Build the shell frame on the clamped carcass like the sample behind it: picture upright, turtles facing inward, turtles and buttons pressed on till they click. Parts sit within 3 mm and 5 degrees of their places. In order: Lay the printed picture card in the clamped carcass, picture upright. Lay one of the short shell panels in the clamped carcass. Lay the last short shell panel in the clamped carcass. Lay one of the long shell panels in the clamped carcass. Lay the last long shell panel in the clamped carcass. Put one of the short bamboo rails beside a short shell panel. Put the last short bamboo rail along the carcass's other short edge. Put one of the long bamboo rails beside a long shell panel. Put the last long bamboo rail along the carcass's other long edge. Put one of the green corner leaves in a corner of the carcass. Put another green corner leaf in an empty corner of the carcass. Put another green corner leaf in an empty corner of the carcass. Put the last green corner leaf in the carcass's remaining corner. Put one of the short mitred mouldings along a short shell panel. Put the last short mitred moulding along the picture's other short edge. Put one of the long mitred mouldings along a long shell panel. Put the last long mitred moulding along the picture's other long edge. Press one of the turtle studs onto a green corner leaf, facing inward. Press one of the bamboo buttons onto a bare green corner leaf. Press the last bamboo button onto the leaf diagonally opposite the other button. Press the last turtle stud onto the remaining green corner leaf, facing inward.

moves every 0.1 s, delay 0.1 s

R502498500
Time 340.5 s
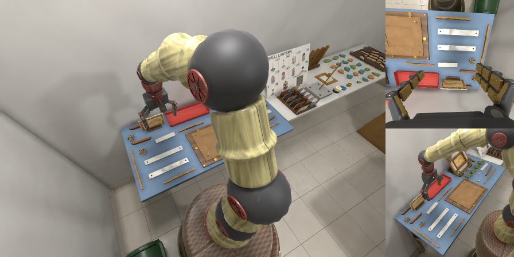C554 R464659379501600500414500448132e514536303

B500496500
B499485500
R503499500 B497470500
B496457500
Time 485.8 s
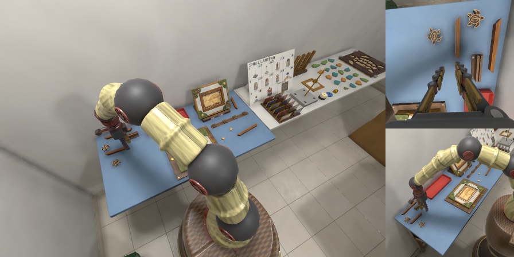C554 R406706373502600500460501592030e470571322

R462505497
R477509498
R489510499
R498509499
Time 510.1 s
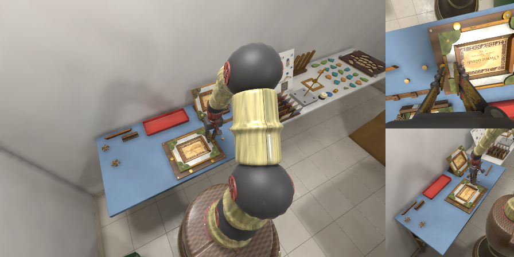C554 R530707385500600499403500475023e531551325

R557497523500533500500
R557499523500534499500
R557499522500534499500
R557498522500534498500
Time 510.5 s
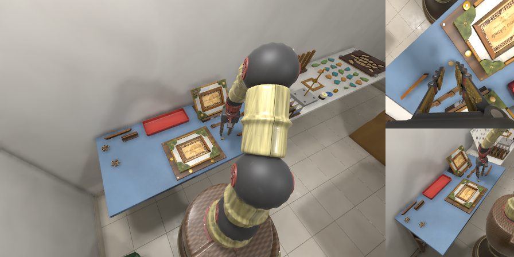C554 R553706394499600499402499522030e541554330

R557498522500534498500
R556498522500534499500
R554499521501533499500
R548503518500528499500
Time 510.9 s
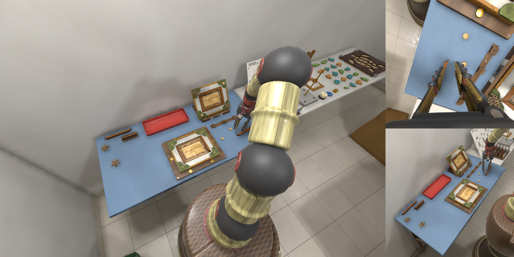C554 R576706404499600498424500565030e553559336

R539506515500523498500
R524510509500515498500
R511511504501508499500
R503510500
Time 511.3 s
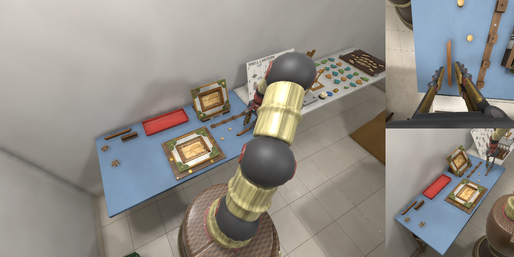C554 R589710409499600498446501584030e561565341

R501506500
R500503499
hold
hold
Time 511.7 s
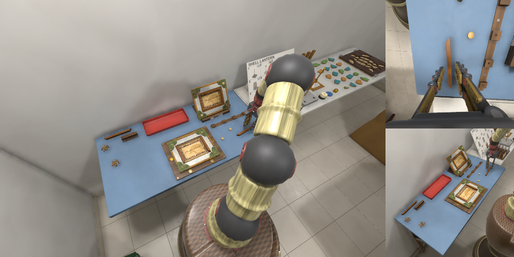C554 R590712410500600499447501585030e562568343

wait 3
R499498498
hold
R499498498
hold
hold
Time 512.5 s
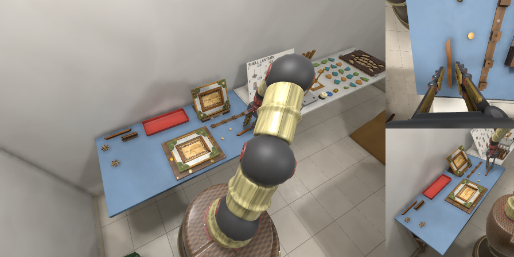C554 R590712410500600499447501585030e562567342

R500502498
R501507498
R501511498
R500512499
R500509499
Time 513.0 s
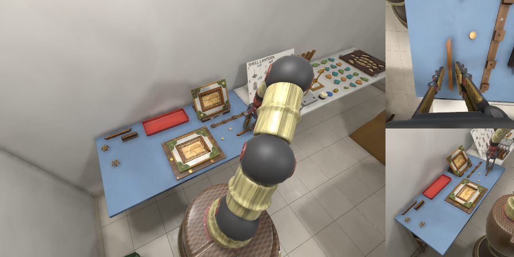C554 R591715409500600499447501585030e563569344

R499506498
hold
hold
R500498499
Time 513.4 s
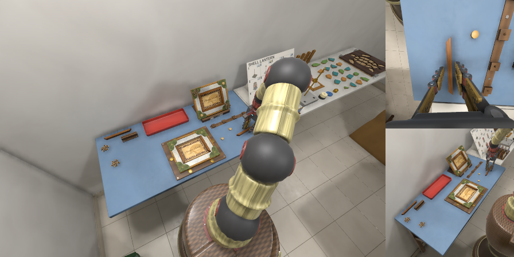C554 R590719409500600499447501585030e563571345

R500498499500500500470
hold
hold
hold
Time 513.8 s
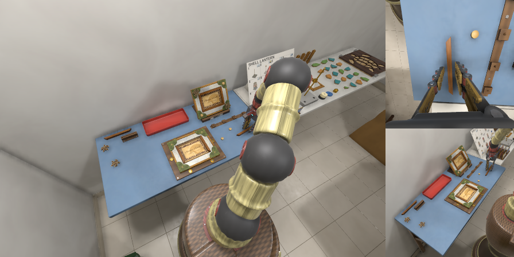C554 R590719409500600499447501585030e563571345

hold
hold
hold
hold
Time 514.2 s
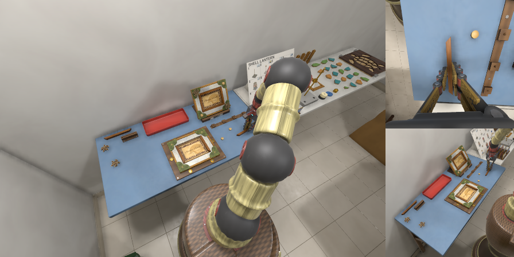C554 R590719409500600499447501585012e563571345

hold
hold
hold
hold
R500494499
